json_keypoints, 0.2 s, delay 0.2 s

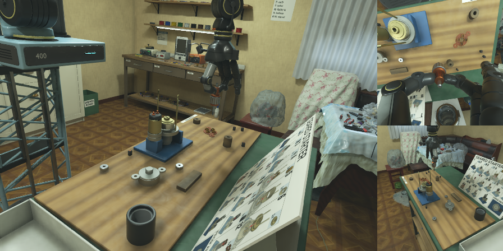R 690 221 232, 2 3 -100, 32 95 3, 14, tips 0 -21 157, 30 102 174, 0 16 160, -30 95 176. Base. Camera 913 -564 426, -35 86 -38, 91 41 10
{"arm": {"points": [686.6, 218.2, 351.7, 684.3, 205.5, 231.3, 695.0, 237.5, 232.4], "thumb": [0.0, -21.4, 157.4], "index": [30.3, 101.7, 173.8], "middle": [0.0, 15.7, 159.7], "ring": [-30.3, 94.8, 176.0]}, "base": [0.0, 0.0, 0.000]}

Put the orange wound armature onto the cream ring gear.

{"arm": {"points": [600.5, 150.7, 397.4, 601.5, 144.1, 277.1, 601.1, 164.0, 277.7], "thumb": [0.0, -10.4, 151.8], "index": [30.3, 100.1, 174.4], "middle": [0.0, -1.7, 150.0], "ring": [-30.3, 95.6, 176.0]}}
